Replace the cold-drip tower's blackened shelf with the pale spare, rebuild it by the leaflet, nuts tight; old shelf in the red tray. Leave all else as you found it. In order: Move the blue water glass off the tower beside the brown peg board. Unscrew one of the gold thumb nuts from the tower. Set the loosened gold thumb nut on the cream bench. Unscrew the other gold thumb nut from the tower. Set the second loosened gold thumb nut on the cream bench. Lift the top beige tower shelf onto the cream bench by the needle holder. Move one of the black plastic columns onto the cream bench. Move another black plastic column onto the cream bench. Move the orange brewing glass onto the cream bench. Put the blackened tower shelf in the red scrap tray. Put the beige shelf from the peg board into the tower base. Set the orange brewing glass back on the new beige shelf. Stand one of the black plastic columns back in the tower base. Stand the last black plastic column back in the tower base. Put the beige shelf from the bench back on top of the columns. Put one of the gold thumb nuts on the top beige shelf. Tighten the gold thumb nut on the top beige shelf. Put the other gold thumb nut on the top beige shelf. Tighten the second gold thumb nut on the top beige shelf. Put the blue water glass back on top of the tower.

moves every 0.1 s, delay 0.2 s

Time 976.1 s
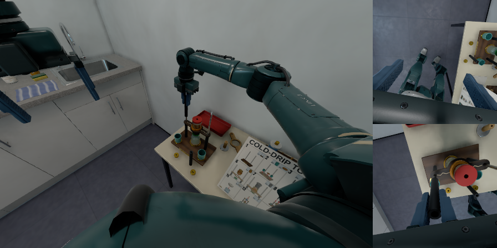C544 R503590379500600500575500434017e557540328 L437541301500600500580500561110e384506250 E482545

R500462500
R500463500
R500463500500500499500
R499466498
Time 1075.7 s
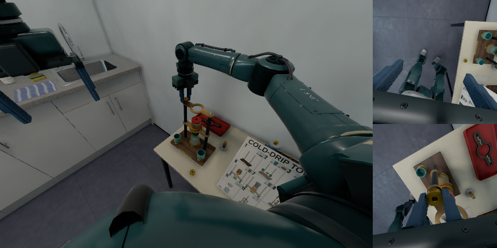C544 R502589379500600500593500536027e556536328 L437542301500600501580500561110e384506251 E482545

R501502501499556500500
R501502501500557500500
R501502501500558499500e499499500
R501502501499558500500
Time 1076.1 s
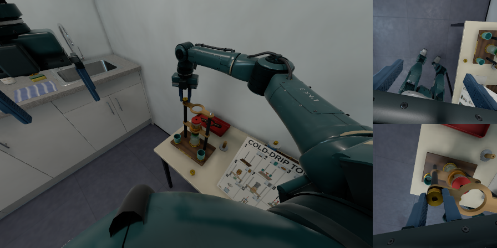C544 R502590379499600500590500456027e556536328 L437542301500600501580500561110e384507251 E482545

R501502501499557500500
R501502501499556499500e499497499
R501502501499556499500
R501502501499553499500
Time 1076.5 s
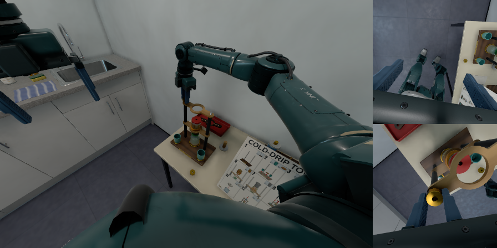C544 R502589379499600500526500404027e556535328 L437542301500600500580500561110e384507251 E482545

R502502501499534499500
hold
hold
hold
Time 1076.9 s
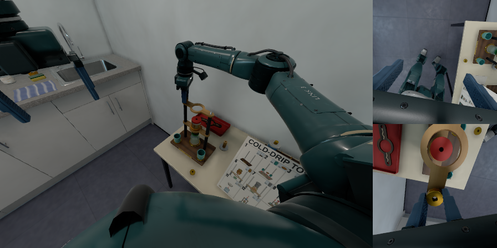C544 R502589380499600500467500406027e556535328 L437541301500600500580500561110e384506251 E482545

R501502500499497499510
R501502500499490500509
R500501500500471500500
R501499500500453500500e500499500
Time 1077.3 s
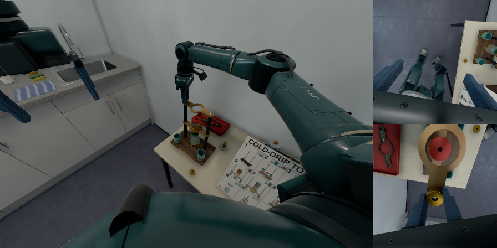C544 R502589379500600500470499405036e555535328 L437541301500600500580500561110e384506250 E482545

R500499500500445500500
R500500500500444501500
R500500500500444501500e501501500
R500499500500444500500
